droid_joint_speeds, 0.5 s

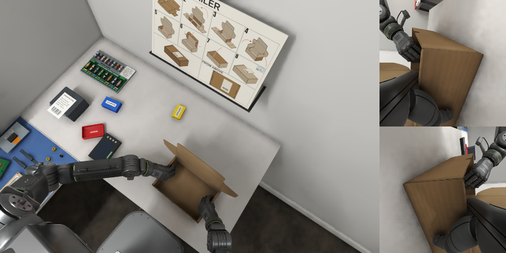R joints 11 43 -50 99 51 -25 -71, 445 -140 31, 61 -1 -79, -1 100 -2, 5, tips 13 31 104, 17 49 105, 3 49 105, -11 48 103, -23 49 92. L joints 8 34 -45 99 41 -31 -68, 445 89 33, 62 2 -78, 0 100 3, 5, tips 13 -29 104, 18 -46 105, 3 -47 105, -11 -46 103, -23 -45 92. Torso joints 835. Base. Camera 324 -125 1112, 29 23 -93, 63 -78 0

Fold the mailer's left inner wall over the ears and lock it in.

[0.00, 0.04, -0.01, 0.00, 0.06, 0.05, -0.03, 1.00, 0.000, 0.000, 0.000, 0.000, 0.000, 0.000, 0.000, 0.000, 0.000, 0.000, 0.000, 0.000, 0.000, 0.000, 0.000, -0.02, -0.03, 0.02, 0.02, -0.08, -0.04, 0.04, 1.00, 0.000, 0.000, 0.000, 0.000, 0.000, 0.000, 0.000, 0.000, 0.000, 0.000, 0.000, 0.000, 0.000, 0.000, 0.000, 0.000, 0.049, 0.144, -0.242]
